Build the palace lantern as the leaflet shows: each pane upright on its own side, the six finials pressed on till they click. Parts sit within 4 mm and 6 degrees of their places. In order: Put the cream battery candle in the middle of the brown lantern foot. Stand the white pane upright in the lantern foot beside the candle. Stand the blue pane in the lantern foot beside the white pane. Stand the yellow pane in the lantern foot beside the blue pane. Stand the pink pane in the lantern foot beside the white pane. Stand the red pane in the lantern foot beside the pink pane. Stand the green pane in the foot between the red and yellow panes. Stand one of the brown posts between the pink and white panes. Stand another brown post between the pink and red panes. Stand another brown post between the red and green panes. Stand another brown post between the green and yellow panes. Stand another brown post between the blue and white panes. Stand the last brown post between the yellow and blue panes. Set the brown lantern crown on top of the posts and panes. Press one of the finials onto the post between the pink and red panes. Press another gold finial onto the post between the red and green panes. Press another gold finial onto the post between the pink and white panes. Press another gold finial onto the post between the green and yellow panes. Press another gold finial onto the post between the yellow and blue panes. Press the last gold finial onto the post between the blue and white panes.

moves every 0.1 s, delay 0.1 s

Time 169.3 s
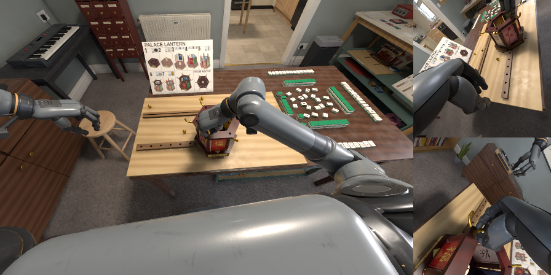C557 R501610326497598521401500486006t516536622i525559624m506558624r486543556e599592283 L398595320500600501427501432017t516470624i525437625m506436624r487460566e376519223 E492558

R501504501
R501499502
R501496501
R501495500 L500499500
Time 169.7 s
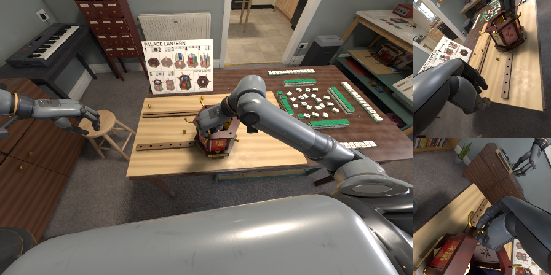C557 R501609325498598519401501486006t516536622i525559624m506558625r486543556e599591282 L398595320500600501427501432017t516470624i525437625m506436624r487460566e376519221 E492558

hold
hold
hold
R500501500t504525490i499487495m500487493
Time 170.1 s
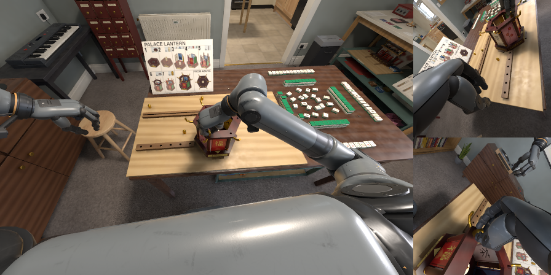C557 R501608325498598519401501486006t516536622i525559624m506558625r486543556e599591283 L398594320500600501427501432017t516470624i525437625m506436624r487460566e376519222 E492558

R500502500t501511496i500495498m500494497
R500502500t500499500i500501500m500501500
Rt500499500i500501500
Rt500499500i500501500m500502500
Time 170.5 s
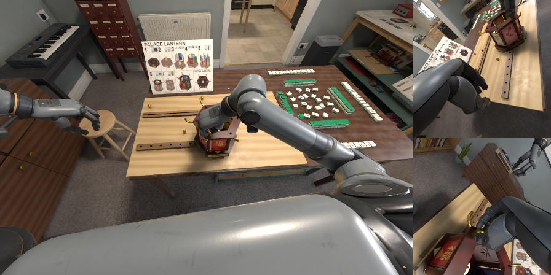C557 R501609326498598519401501486010t516534623i525560624m506560625r486543556e599591283 L398594320500600501427501432017t516470624i525437625m506436624r487460566e376519222 E492558

R500498500t500498500i500502500m500502500
R501487500t500496500i500504500m500504500
R505476501500501500500m500504500
R520476505499504500500r500499504
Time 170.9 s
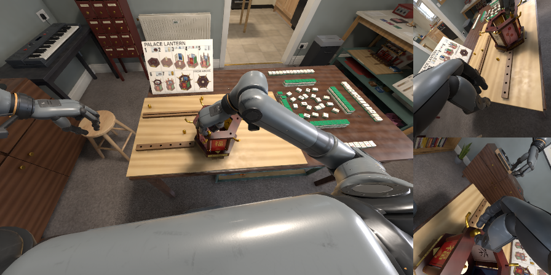C557 R502603326498598520401501487017t516530623i525564624m506564625r486543556e599589284 L398595320500600501427501432017t516470624i525437625m506436624r487460566e376519222 E492558

R537482509497507500500r500499505
R547487511497509501500t501499501r500499505e521494475
R550490512497509501500r500499505
R549492512497509500500r500499505
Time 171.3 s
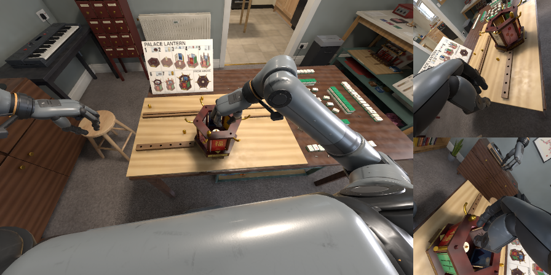C557 R520597330499599516400499499019t517529624i525564624m506565625r487542562e607586275 L398594320500600501426501432017t516470624i525437625m506436624r487460566e375519222 E492558

R549494513496509500500r500499504
R550496513496510500500i500501501
R550497513497510500500
R551499513497509500500
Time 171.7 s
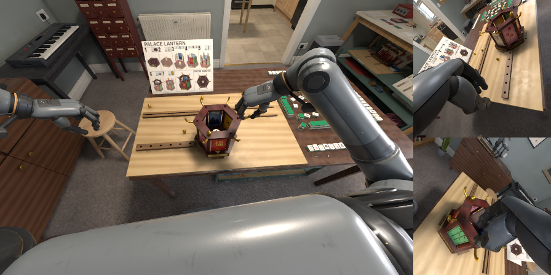C557 R542594335500599512401498513020t517529624i525565625m506565625r487541566e613584265 L398594320500600501427501432017t516470624i525437625m506436624r487460566e376519222 E492558

R551500513496509500500
R550500513497510500500
R549500514497510500500
R549501513497509500500
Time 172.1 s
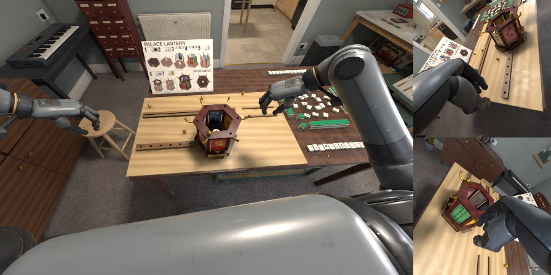C557 R563594340500600507404498527020t517529624i525565625m506565625r487541566e614584258 L398594320500600501427501432017t516470624i525437625m506436624r487460566e376519222 E492558

R550500513497509500500
R550500513497510500500
R549500513497509500500
R542500510497508500500
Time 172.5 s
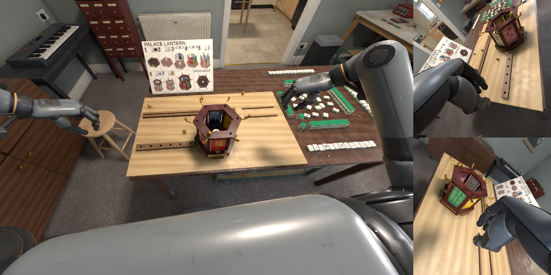C557 R585594345499600502408499540020t517529624i525565625m506565625r487541566e616582257 L398594320500600501427501432017t516470624i525437625m506436624r487460566e376519222 E492558

R532500508498506500500
R518500505499504499500
hold
hold
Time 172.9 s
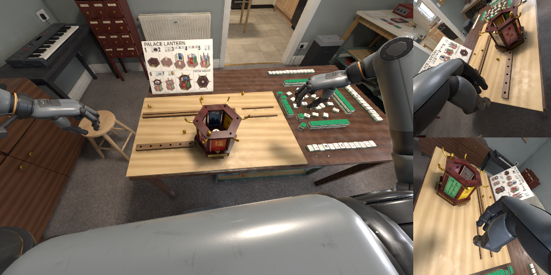C557 R594594347500600500411500546020t517529624i525565625m506565625r487541566e616580258 L398594320500600501427501432017t516470624i525437625m506436624r487460566e376519222 E492558

hold
hold
hold
hold
L501502502500500501500
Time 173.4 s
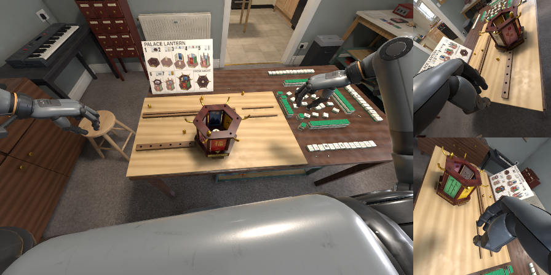C557 R594594347500600500411500546020t517529624i525565625m506565625r487541566e616580258 L398594320500600501427501432017t516470624i525437625m506436624r487460566e376519222 E492558

L503507505499502502500
L506511509498504503500
L508515512498506503500
L511520516499507504500
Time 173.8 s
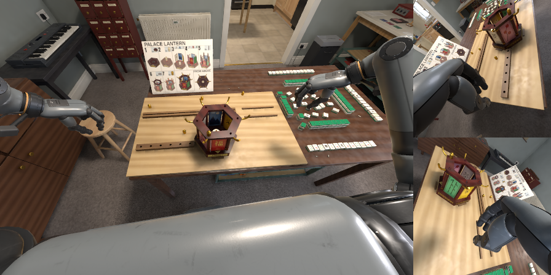C557 R594594347500600500411500546020t517529624i525565625m506565625r487541566e616580258 L400599323497600499423496436017t516470624i525437625m506436624r487460566e373522227 E492558

L515524519499508505500
L520526521499509505500
L524529523500510505500
R501500500 L529531525501510504500e497534535
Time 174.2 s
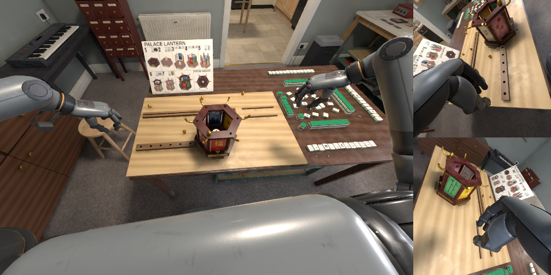C557 R594594347500600500411500546020t517529624i525565625m506565625r487541566e616580258 L408610332489599498416490447017t516470624i525437625m506436624r487460566e371533241 E492558

L534533526502510504500e500541535
Re500500500 L539533525504509503500e504544534
L543531525505508502500e509546532
L546529523505506501500e513547529
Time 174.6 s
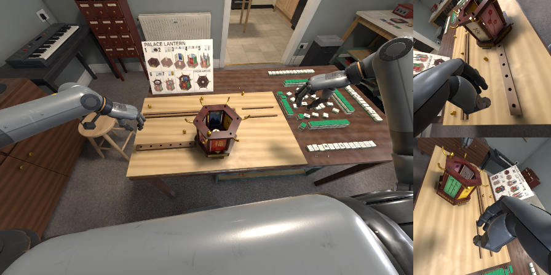C557 R594595347500600500411500546020t517529624i525565625m506565625r487541566e616580258 L424624343485599503410488459017t516470624i525437625m506436624r487460566e373551256 E492558

L548527521505505500500e517548525
L549524519506504499500e520548520
L548521516506502498500e522546515
L546517513506501498500e524542512
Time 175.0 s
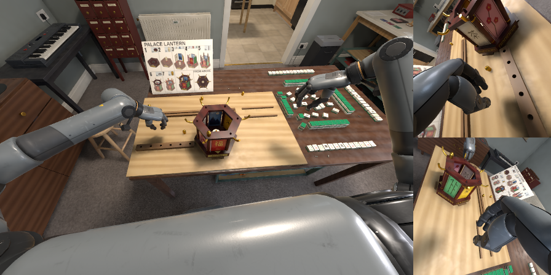C557 R594595347500600500411500546020t517529624i525565625m506565625r487541566e616580258 L445635352487599510407491463017t516470624i525437625m506436624r487460566e381572266 E492558

L542513511506500498500e524538508
L538511509505499497500e523533505
L532508507504499497500e521528503
L526505505503499498500e518522501
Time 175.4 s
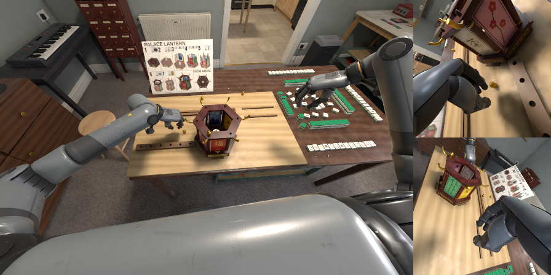C557 R594595347500600500411500546020t517529624i525565625m506565625r487541566e616580258 L461640356490598517407497462017t516470624i525437625m506436624r487460566e391586269 E492558

L520503503503499498500e514517500
L513502502502499499500e509511499
L506502501e505506499
hold
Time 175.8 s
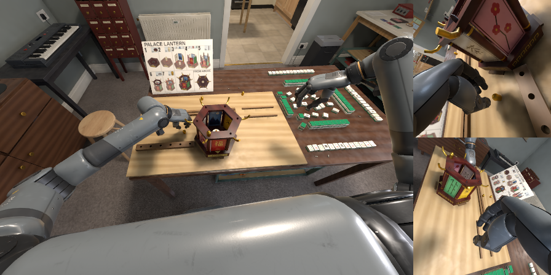C557 R594595347500600500411500546020t517529624i525565625m506565625r487541566e616580258 L467641357492598519408499461017t516470624i525437625m506436624r487460566e396591270 E492558

L500500500
hold
hold
L500510500500500499500t500502500i500498500m500498500
L499521500
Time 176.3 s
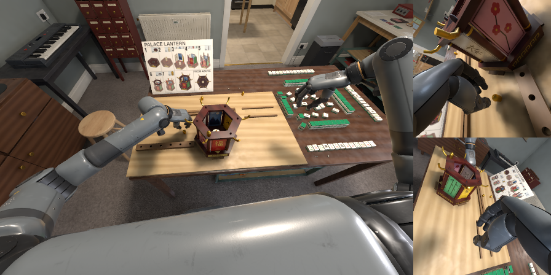C557 R594595347500600500411500546020t517529624i525565625m506565625r487541566e616580258 L467643357492598519408500461018t516470624i525436625m506436624r487460566e396592269 E492558

L499524499i500498500
L500519500t501496500i500503500m500502500
L500512500t501494500i499505500m500504500
L500506500t500494500i499506500m500504500
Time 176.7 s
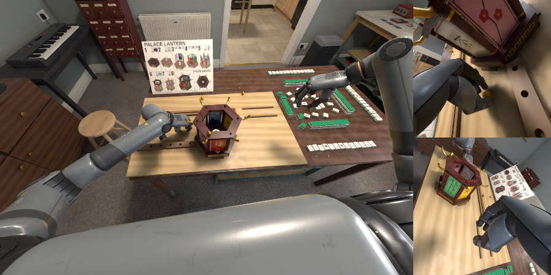C557 R594595347500600500411500546020t517529624i525565625m506565625r487541566e616580258 L467651357492598519408500461015t517468624i525438625m506436624r487460566e398594268 E492558

Lt500494500i499506500m500505500
Lt500500499i500501499m500505500
Li500500499m500505500
Lt501494499i500505499m500500499
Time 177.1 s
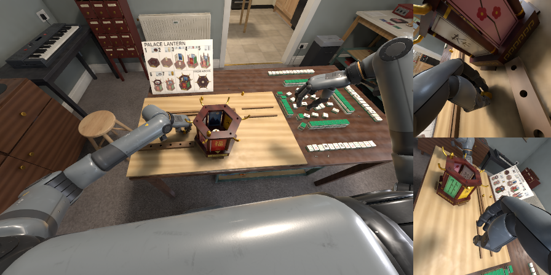C557 R594595347500600500411500546020t517529624i525565625m506565625r487541566e616580258 L467652357492598519408500461011t516468624i525439625m506441625r487460566e398594269 E492558

Lt501488498i499507499m500501499r500500498
Lt501484496i499509498m500503498r500500497
L500495500t502483495i499509497m500505498
L500489500t502485495r500500497
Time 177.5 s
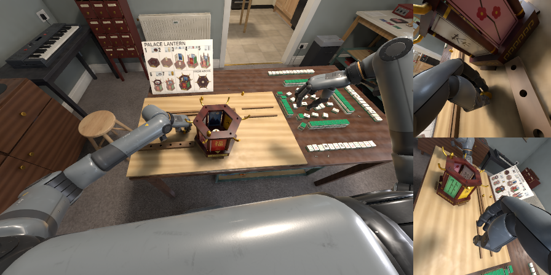C557 R594595347500600500411500546020t517529624i525565625m506565625r487541566e616580258 L467651357492598519408500461007t516464624i524442625m506440624r487459564e398594269 E492558

L500484500m500507497r500500497
L500483500t502489496r500500497
L500489500
L500496500i500505498m500509496r500500497
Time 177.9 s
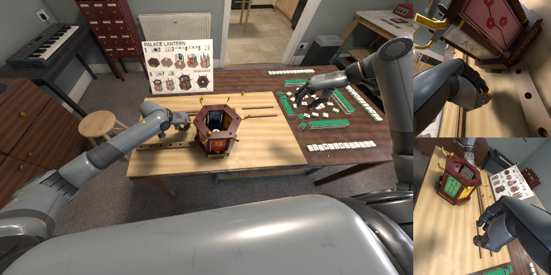C557 R594595347500600500411500546020t517529624i525565625m506565625r487541566e616580258 L467645357492598519408500461005t516463623i524444624m506439625r487459560e397593269 E492558

hold
hold
L500485500r500499498
L500469500
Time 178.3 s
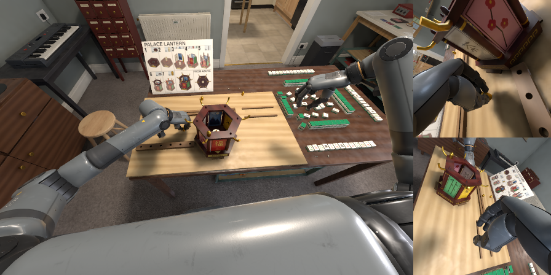C557 R594595347500600500411500546020t517529624i525565625m506565625r487541566e616580258 L467643357492598519408500461005t516463623i524444624m506440625r487459558e396592269 E492558

L500456500501500499500
L500450499r500498499
L500446499
L501446499
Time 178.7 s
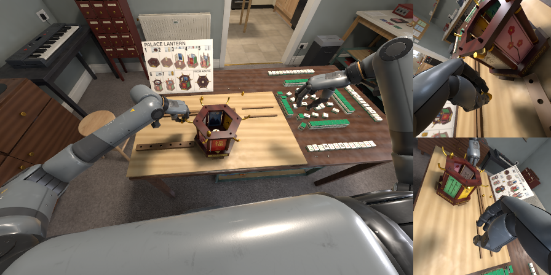C557 R594595347500600500411500546020t517529624i525565625m506565625r487541566e616580258 L467622357493598520408502461005t516463623i524444624m506440625r486457556e393585272 E492558

L506447496500500499500
L513451492
L526461486
L537473480500500499500
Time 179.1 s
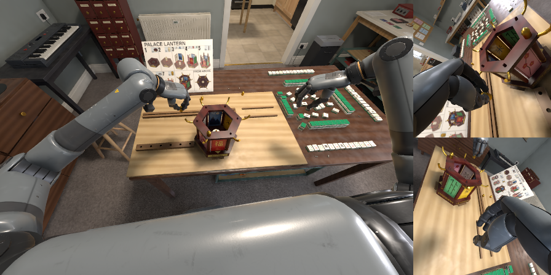C557 R594595347500600500411500546020t517529624i525565625m506565625r487541566e617580258 L473601354494598520408503461005t516463623i524444624m506440625r486457556e393579277 E492558

R500500500 L544486476
L547495474
L548499474500500499500
L548500474t501489497i500504499m500509495
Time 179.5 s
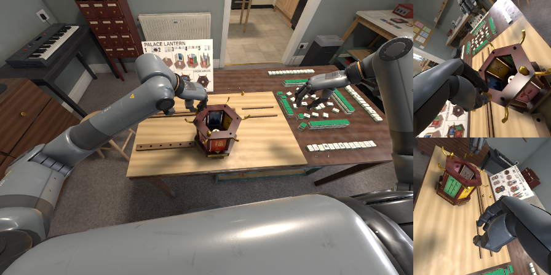C557 R594595347500600500411500546020t517529624i525565625m506565625r487541566e616580258 L493598343495598521408504461005t516463623i524444624m506440625r486457556e400582283 E492558

L548500474
L548500473501501499500
L547501474
L544503476t501490497
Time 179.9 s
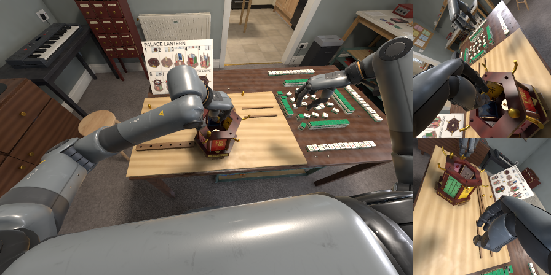C557 R594595347500600500411500546020t517529624i525565625m506565625r487541566e616580258 L514598332496598521408505461005t516463623i524444624m506440625r486457556e413584290 E492558

L530511483500500499500t501492497i500503499
L515518491t501493498m500508496
L505515497i500502500
hold
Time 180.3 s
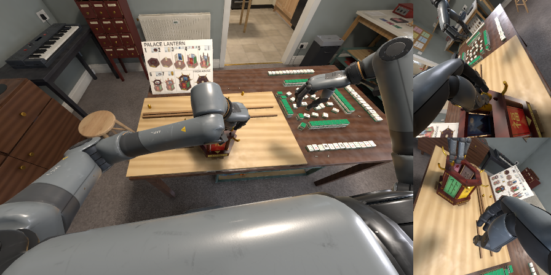C557 R594595347500600500411500546020t517529624i525565625m506565625r487541566e616580258 L522603327497598521408505461005t516464624i524444625m506440625r486457556e419587290 E492558

hold
hold
L500502499
L499505498499500500500
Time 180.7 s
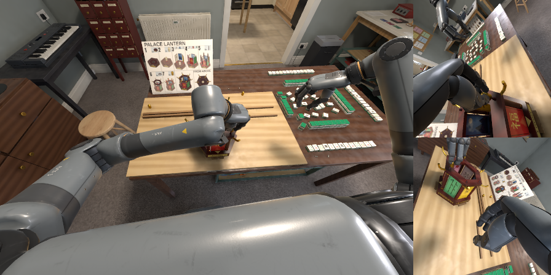C557 R594595347500600500411500546020t517529624i525565625m506565625r487541566e616580258 L522604327497598521408505461005t516464624i524444625m506440625r486457556e419588290 E492558

L499506499
L499506500
L500506500
L500505500
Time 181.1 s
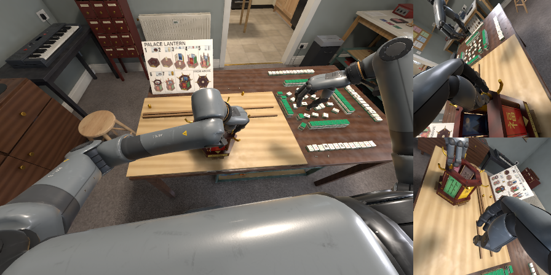C557 R594595347500600500411500546020t517529624i525565625m506565625r487541566e616580258 L522607327497598520408505461005t516464624i524444625m506440625r486457556e419589289 E492558

L500503500
hold
hold
hold
L500503500t502485495i500505498m500511494r500501501
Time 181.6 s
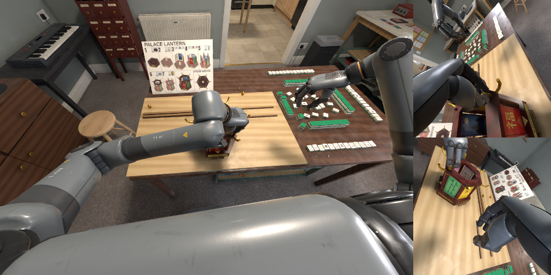C557 R594595347500600500411500546020t517529624i525565625m506565625r487541566e616580258 L522607327497598520408505461005t516464624i524444625m506440625r486457556e419589289 E492558

L500507500t503477491i499509496m500515492
L499508500t503475490i499510496
L499511500t504473487i499511495m500517490
L499513501t505470486i499512495m500519489
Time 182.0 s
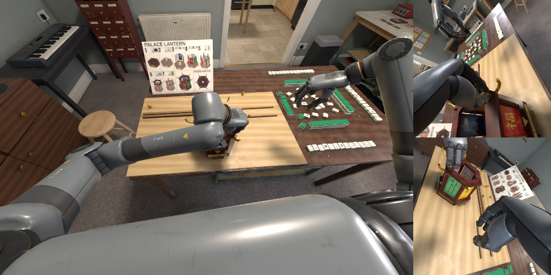C557 R594595348500600500411500546020t517529624i525565625m506565625r487541566e616580259 L523608327498598521408506461003t515462623i524445624m506439625r486458557e418590289 E492558

L499514501
Lt506470485i499515493m500516492
L498514501498500501500
L498509501
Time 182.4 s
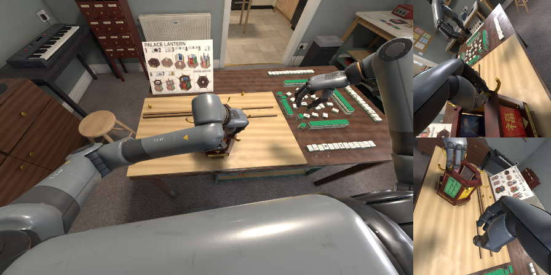C557 R594595348500600500411500546020t517529624i525565625m506565625r487541566e616580259 L523609327499598522408507462003t515461622i524444624m506439625r486458557e418590288 E492558

L498503501
L499499501
L500496501
L500495500
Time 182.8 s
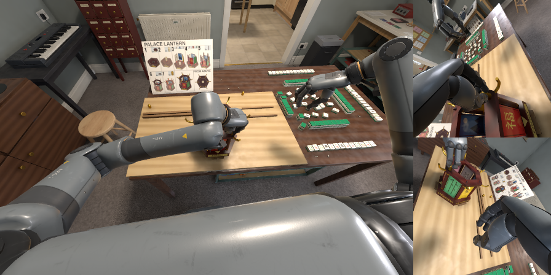C557 R594595347500600500411500546020t517529624i525565625m506565625r487541566e616580258 L522608326497598520408506461003t515461622i524444624m506438625r486458557e418589288 E492558

hold
hold
hold
hold
L500501500t504478490i499512495m500513494
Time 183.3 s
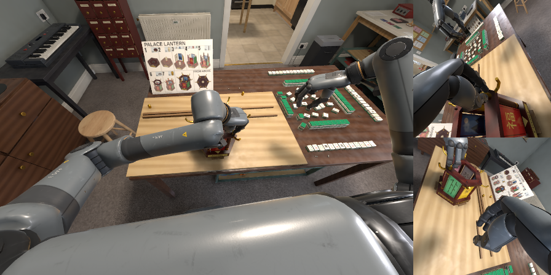C557 R594595347500600500411500546020t517529624i525565625m506565625r487541566e616580258 L522607327497598520408506461003t515461622i524444624m506438625r486458557e418589288 E492558

L500503500t501492497i500504498m500505498
Lt500501500i500499500m500499500
Lt500501500i500499500m500499500
Lt500502500i500498500m500498500
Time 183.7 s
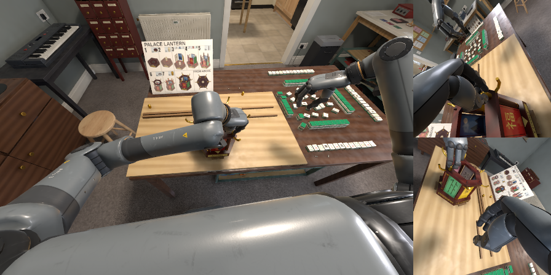C557 R594595347500600500411500546020t517529624i525565625m506565625r487541566e616580258 L522608327497598520408506461006t515462622i524443624m506437625r486458557e418589288 E492558

L499499500t500502500i500498500m500497500
L498488500t501507500i501493500m500494499r500501501
L495477503500499500500m500496499r500501505
L481480513500496500500t501506501m500500499r500502506
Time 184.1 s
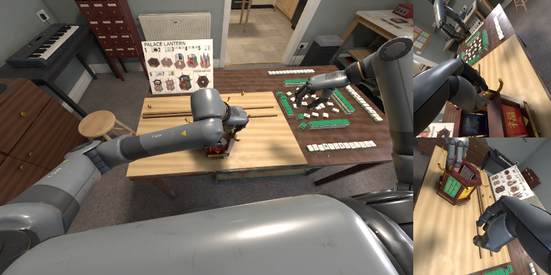C557 R594595347500600500411500546020t517529624i525565625m506565625r487541566e616580258 L521603327497598520408506461017t515468622i525437624m506432625r487459559e418587290 E492558

L466491523500492501500t501504501i500498500m500502500r500501506
L458498528499490501500r500501505
L457499530499490500500
L458500530500490500500m500501500r500500502
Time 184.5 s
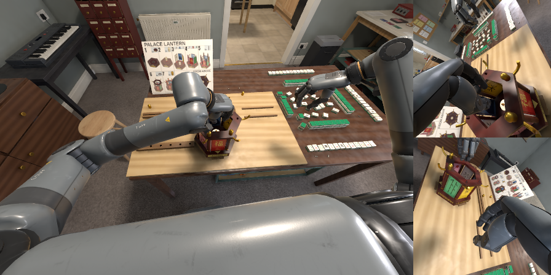C557 R594595347500600500411500546020t517529624i525565625m506565625r487541566e616580258 L505601338494598519414505449021t516472623i525435624m506434624r487460566e409585286 E492558

L458500530500490501500
L458500529500490501500
L458500529500490501500
L457500530500489501500
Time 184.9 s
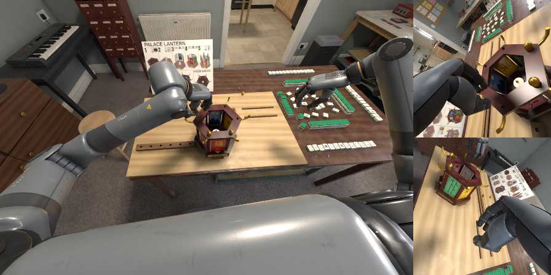C557 R594595347500600500411500546020t517529624i525565625m506565625r487541566e616580258 L487601351491598518422504437020t516472623i525435624m506435624r487460566e401583282 E492558

L457500530499489500500
L458500530499490500500
L458500529500490501500
L458499529500490501500
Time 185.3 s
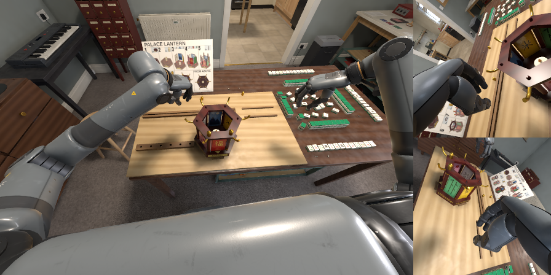C557 R594595347500600500411500546020t517529624i525565625m506565625r487541566e616580258 L468601364488598515433503426020t516472623i525435624m506435624r487460566e397581280 E492558

L457500529500490501500
L458502530500490500500
L458505530500489500500
L459511528500489501500
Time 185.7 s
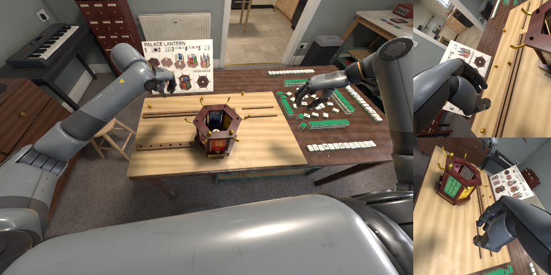C557 R594595347500600500411500546020t517529624i525565625m506565625r487541566e616580258 L450602377485598512445502416020t516472623i525435624m506435624r487460566e395578280 E492558

L461517527501489501500
L464525526500489501500
L466530524500489501500
L468533523501490501500
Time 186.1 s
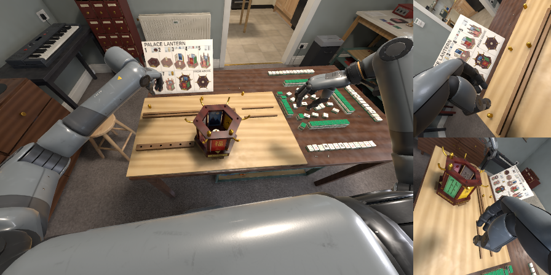C557 R594595347500600500411500546020t517529624i525565625m506565625r487541566e616580258 L434611388482598508460501408021t516472623i525435624m506435624r487460566e397579282 E492558

L469537522500490500500
L471538521500490500500
L471537521501490501500
L471536521501490501500
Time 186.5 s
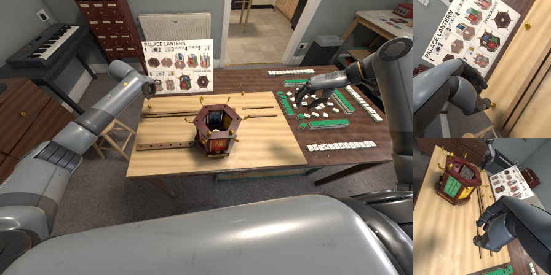C557 R594595347500600500411500546020t517529624i525565625m506565625r487541566e616580258 L420627397481598505474500403021t516472623i525435624m506435624r487460566e402581285 E492558

L472536521500490501500
L476531518500492501500
L482524514501494501500
L490513507501496501500
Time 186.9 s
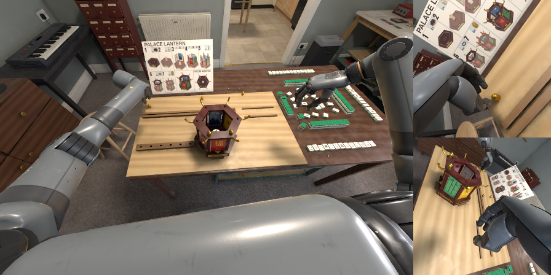C557 R594595347500600500411500546020t517529624i525565625m506565625r487541566e616580258 L409640405480598502486499401021t516472623i525435624m506435624r487460566e412580292 E492558

hold
L501500500
hold
L501502501
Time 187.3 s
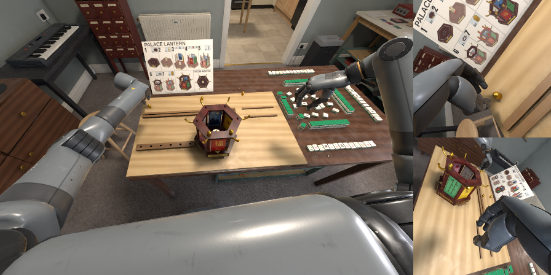C557 R594595347500600500411500546020t517529624i525565625m506565625r487541566e616580258 L408641406479598502488500401021t516472623i525435624m506435624r487460566e414580293 E492558

L503512503
L504521504
L503524503
L501521502t500497500i500501500m500503500
